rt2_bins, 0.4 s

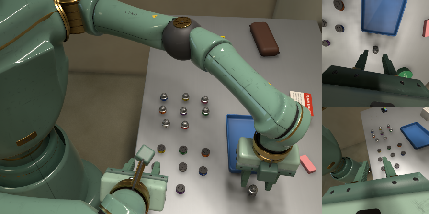R 544 118 114, -54 64 -55, 77 64 -1, 40. L 700 296 55, -1 -1 -100, 76 65 -1, 40. Camera 867 -113 738, -50 43 -75, 65 76 0

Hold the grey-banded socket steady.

0 128 128 128 128 128 128 162 127 128 119 128 128 128 181
